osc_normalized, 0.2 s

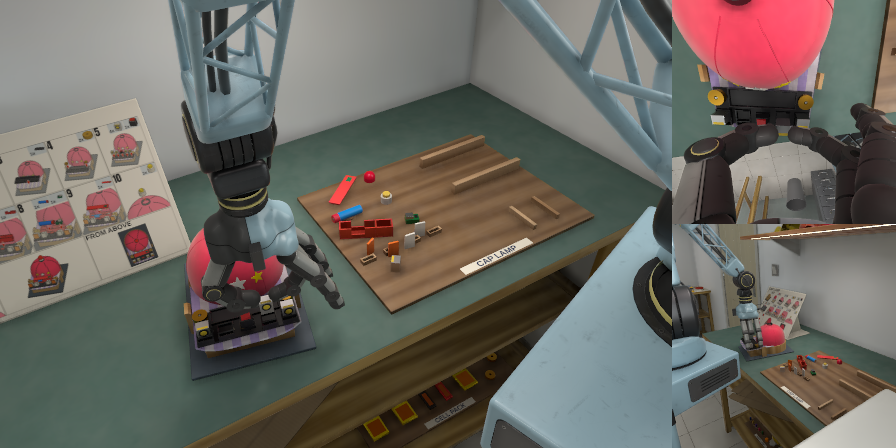R 527 215 98, 0 -1 -100, -49 -87 0, 11, tips 0 -19 159, 30 95 176, 0 15 161, -30 96 176. Camera 76 481 656, 56 -52 -64, -71 -70 -6

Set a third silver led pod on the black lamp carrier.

[-0.001, 0.002, -0.002, 0.000, 0.000, 0.000, 1.00, 0.000, 0.000, 0.000, 0.000, 0.000, 0.000, 0.000, 0.000, 0.000, 0.000, 0.000, 0.000]
